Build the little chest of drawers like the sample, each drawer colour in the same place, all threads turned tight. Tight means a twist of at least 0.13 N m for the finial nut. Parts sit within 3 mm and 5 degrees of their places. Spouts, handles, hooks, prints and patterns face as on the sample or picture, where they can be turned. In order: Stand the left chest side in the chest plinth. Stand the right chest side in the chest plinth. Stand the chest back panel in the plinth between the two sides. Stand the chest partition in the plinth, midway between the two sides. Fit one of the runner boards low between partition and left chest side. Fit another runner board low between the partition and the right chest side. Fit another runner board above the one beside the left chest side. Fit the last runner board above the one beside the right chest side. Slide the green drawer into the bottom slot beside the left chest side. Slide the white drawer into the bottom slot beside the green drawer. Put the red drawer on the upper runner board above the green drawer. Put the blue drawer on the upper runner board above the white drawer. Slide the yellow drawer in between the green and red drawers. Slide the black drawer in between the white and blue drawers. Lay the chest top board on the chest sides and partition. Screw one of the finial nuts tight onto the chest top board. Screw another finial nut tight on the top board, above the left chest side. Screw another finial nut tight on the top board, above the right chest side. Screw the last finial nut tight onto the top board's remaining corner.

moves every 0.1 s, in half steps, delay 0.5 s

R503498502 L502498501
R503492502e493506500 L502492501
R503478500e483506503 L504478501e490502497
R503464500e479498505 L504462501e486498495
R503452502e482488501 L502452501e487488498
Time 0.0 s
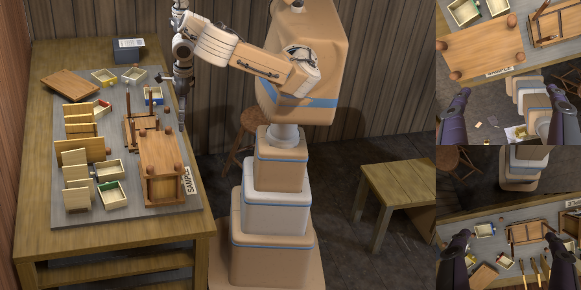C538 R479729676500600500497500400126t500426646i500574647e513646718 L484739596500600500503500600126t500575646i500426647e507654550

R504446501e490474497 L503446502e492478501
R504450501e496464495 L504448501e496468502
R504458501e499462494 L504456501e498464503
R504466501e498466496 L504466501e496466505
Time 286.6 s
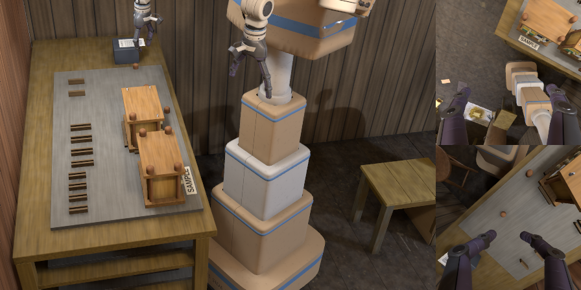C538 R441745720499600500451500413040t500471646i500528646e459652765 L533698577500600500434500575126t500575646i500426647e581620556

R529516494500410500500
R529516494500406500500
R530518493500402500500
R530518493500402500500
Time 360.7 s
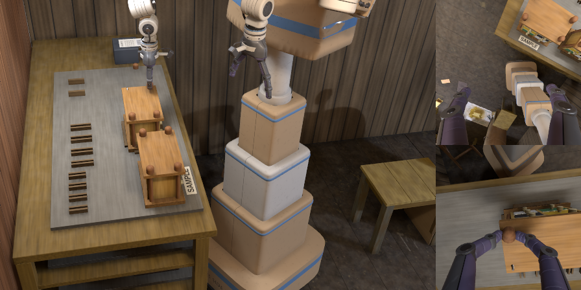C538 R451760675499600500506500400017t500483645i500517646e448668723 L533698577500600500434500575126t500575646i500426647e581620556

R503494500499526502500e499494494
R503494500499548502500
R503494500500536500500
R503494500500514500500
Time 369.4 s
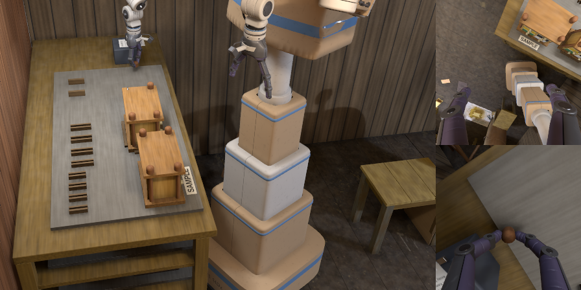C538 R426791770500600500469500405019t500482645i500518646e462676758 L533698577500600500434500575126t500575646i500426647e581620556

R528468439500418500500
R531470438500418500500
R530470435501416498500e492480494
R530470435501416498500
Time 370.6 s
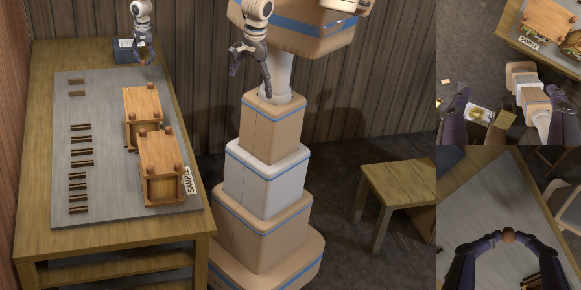C538 R438772738500600500595500468019t500482645i500518646e460657765 L533698577500600500434500575126t500575646i500426647e581620556

R500468433500416500500
R499470434500416500500
R494470434500416500500
R491470431500416500500
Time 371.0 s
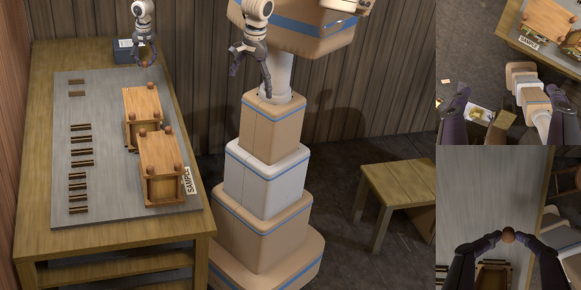C538 R441766724500600499595500530019t500482645i500518646e457657760 L533698577500600500434500575126t500575646i500426647e581620556

R487470433502418501500
R485470432502418501500
R486472435500418500500e485478432
R484470434500416500500
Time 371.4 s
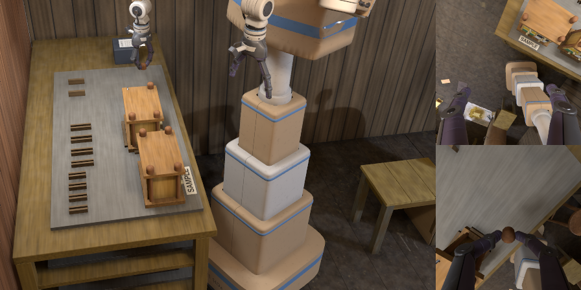C538 R441760709500600499560501580019t500482645i500518646e451655751 L533698577500600500434500575126t500575646i500426647e581620556

R483472435499416502500
R485474437499418502500
R486478442499422502500
R488482449500428500500
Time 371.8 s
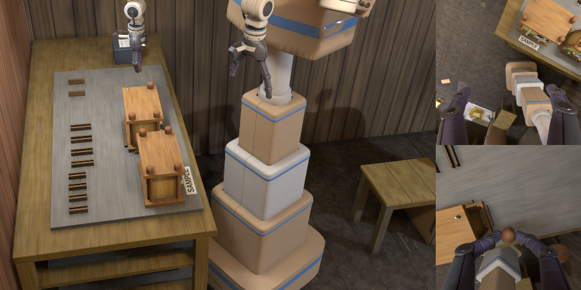C538 R437754695500600500501500600019t500482645i500518646e447653738 L533698577500600500434500575126t500575646i500426647e581620556

R493494465500444500500
R497506483499464502500
R501520496499480502500
R503526500500488500500
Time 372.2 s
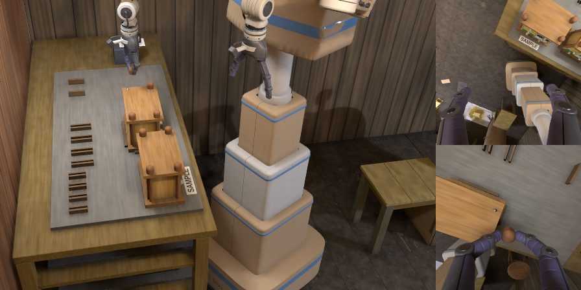C538 R433749680500600500442500581019t500482645i500518646e445648724 L533698577500600500434500575126t500575646i500426647e581620556

R503518502500494500500
hold
R503498502
hold
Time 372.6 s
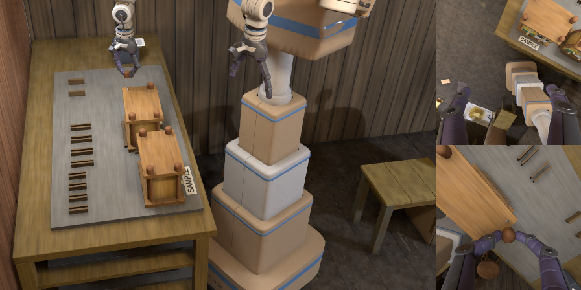C538 R431748672500600500413500550019t500482645i500518646e446647715 L533698577500600500434500575126t500575646i500426647e581620556

hold
hold
hold
R503498502
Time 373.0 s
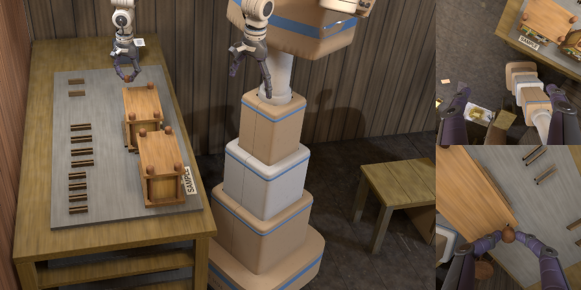C538 R430752672500600499410500545019t500482645i500518646e446649714 L533698577500600500434500575126t500575646i500426647e581620556

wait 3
R503500500500492500500
R504504498500484500500
R502506497502480501500
R502508497502480501500
R502508497500480500500
R502508497500482500500
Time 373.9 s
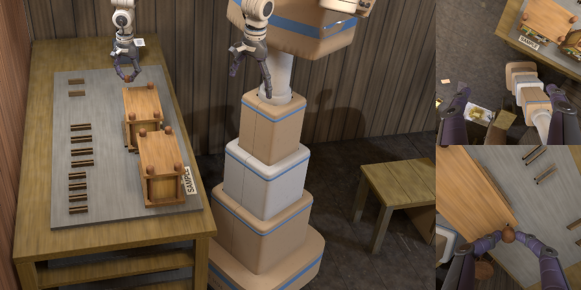C538 R431753672500600499410500544019t500482645i500518646e446649714 L533698577500600500434500575126t500575646i500426647e581620556

R503510500500488500500
R503512500
R504512501
R504508501
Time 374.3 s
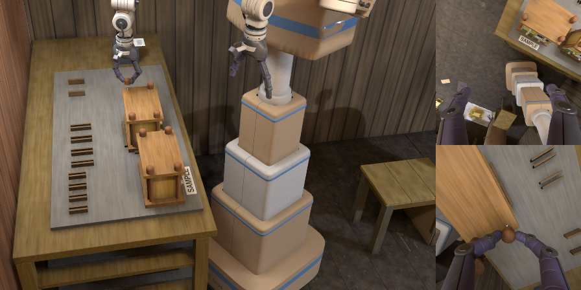C538 R431755672500600500405500530019t500482645i500518646e446650712 L533698577500600500434500575126t500575646i500426647e581620556

R503506500
R503506502499502502500
R503504502500520500500
R503500502500542500500
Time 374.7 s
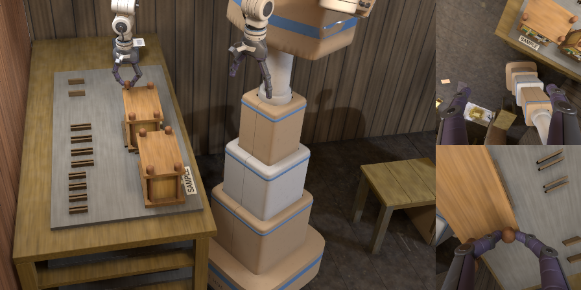C538 R430758671500600500403500523019t500482645i500518646e447652710 L533698577500600500434500575126t500575646i500426647e581620556

R503498502500572500500
R503498502500596500500
R503500502500606500500
R503498502500610500500
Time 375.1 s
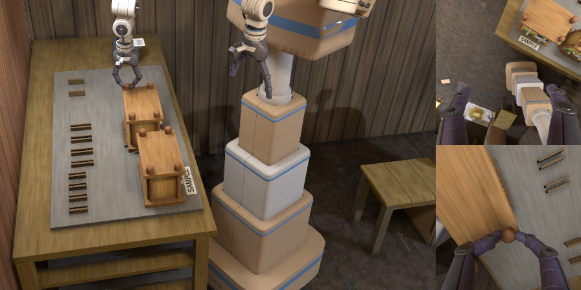C538 R430760671500600500403500526019t500482645i500518646e447653710 L533698577500600500434500575126t500575646i500426647e581620556

R503498502500612500500
R503500502502610501500
R503498502502608501500
R503498502500608500500
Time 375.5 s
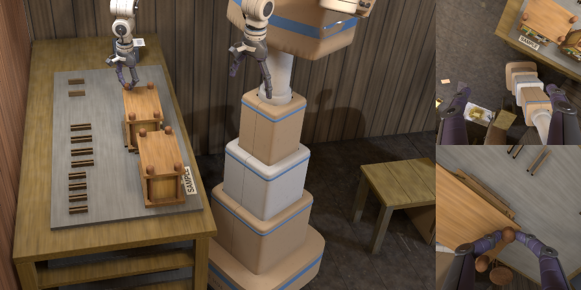C538 R430760671500600500433500574019t500482645i500517646e447656711 L533698577500600500434500575126t500575646i500426647e581620556

R503500502500610500500
R502498504500610500500
R503498502500610500500e504512498
R503500502500610500500
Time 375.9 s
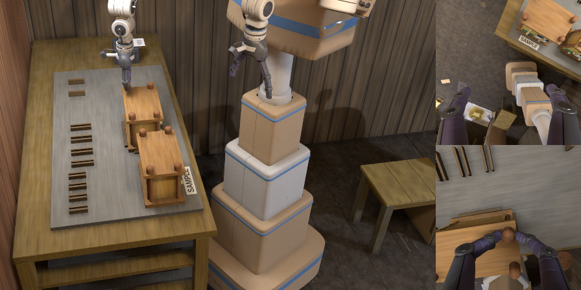C538 R430760671500600500510500600018t500482645i500517646e447660713 L533698577500600500434500575126t500575646i500426647e581620556

R503498502500610500500
R502498504502610501500
R502500504502610501500
R503498502499610502500
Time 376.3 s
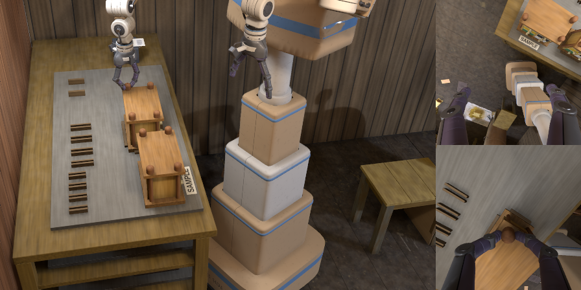C538 R430760671500600500580500560018t500482646i500517646e448664715 L533698577500600500434500575126t500575646i500426647e581620556

R503498502499608502500e502506497
R502498504500608500500
R502498504500610500500e500498490
R503498502500610500500
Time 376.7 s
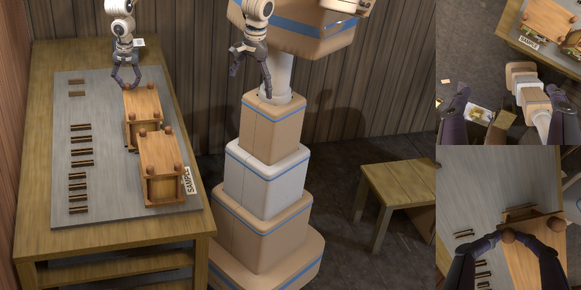C538 R430760671500600500598500482018t500482645i500517646e449667716 L533698577500600500434500575126t500575646i500426647e581620556

R503498502500612500500e500498493
R503498502500610500500
R503498502500610500500e500500493
R505498504500608500500
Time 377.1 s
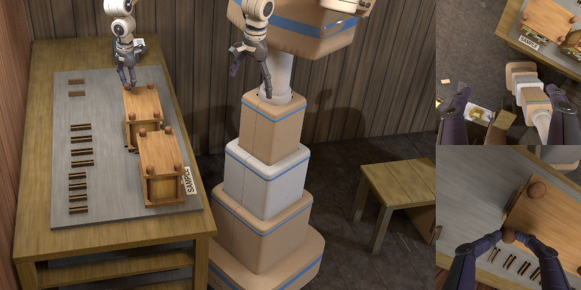C538 R430760671500600500554500416018t500483645i500517646e449669716 L533698577500600500434500575126t500575646i500426647e581620556

R505498504500610500500e500498493
R503498502500608500500
R503498502500608500500
R503498502500604500500
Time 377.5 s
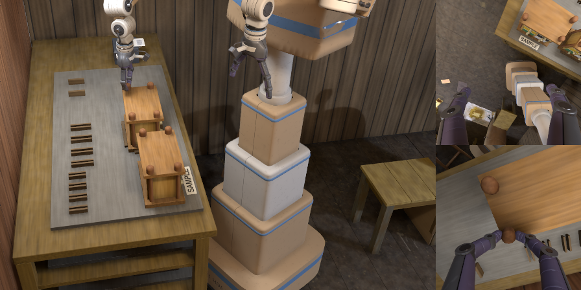C538 R430760671500600500474500403018t500483645i500517646e449670716 L533698577500600500434500575126t500575646i500426647e581620556

R503498502500564500500
hold
R503498502500504500500
hold
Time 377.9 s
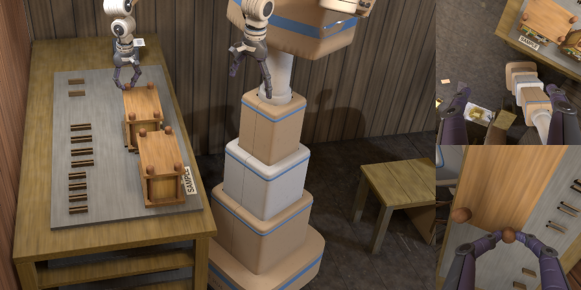C538 R430760671500600500412500453018t500483645i500517646e449670716 L533698577500600500434500575126t500575646i500426647e581620556

hold
R503498502500496500500t500510497i500485495
R503498502500492500500t500503499i500495499
R503498502500482500500t500499500i500501500
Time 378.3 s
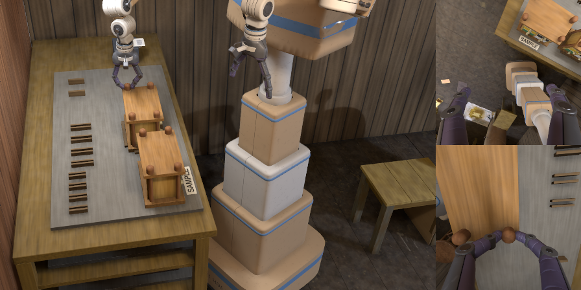C538 R430760671500600500400500490018t500483645i500517646e450672717 L533698577500600500434500575126t500575646i500426647e581620556

R503498502500464500500t500497500i500503500
R503498502500432500500t500496500i500503500e494480488
R504498501500406500500
R503496500500392500500t500499500e494474488
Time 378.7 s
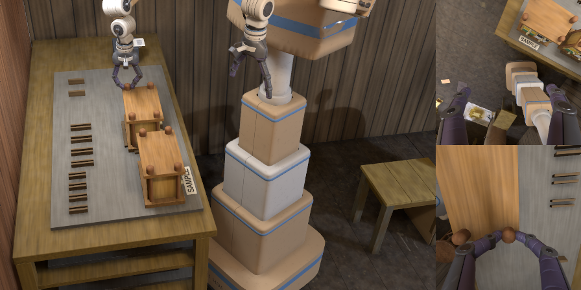C538 R430760671500600500401500489018t500483646i500518646e450672717 L533698577500600500434500575126t500575646i500426647e581620556

R503496500500392500500i500501500
R503494500500388500500
R504496501500388500500t500499500
R504496501500392500500
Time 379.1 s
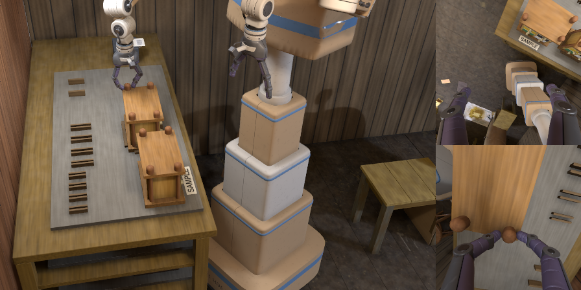C538 R430761671500600500412500453026t500479646i500521647e449670716 L533698577500600500434500575126t500575646i500426647e581620556

R504496501500392500500
R503496500500388500500t500499500
R503496500500388500500
R503496500500390500500
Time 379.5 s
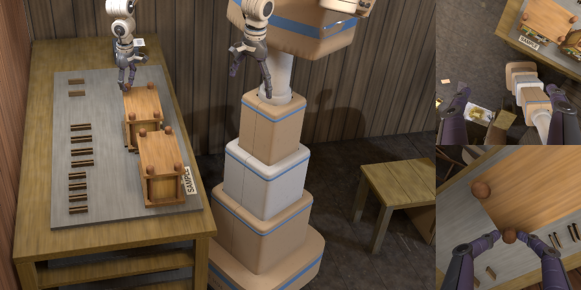C538 R430760671500600500475500403027t500479646i500522647e448665715 L533698577500600500434500575126t500575646i500426647e581620556

R503496502500390500500
R503496502500390500500e499478484
R503496502500388500500
R503496500500388500500
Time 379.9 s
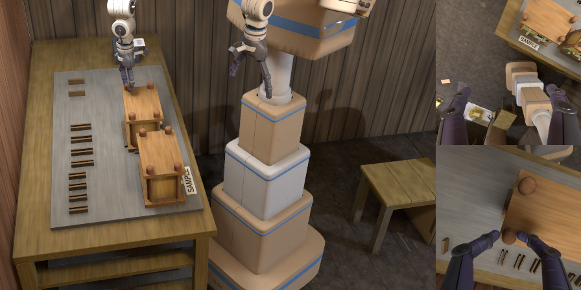C538 R431761671500600500554500416028t500477646i500522647e447663714 L533698577500600500434500575126t500575646i500426647e581620556

R504496501500388500500
R504496501500390500500
R503496502502390501500e501496486
R502496501500392500500
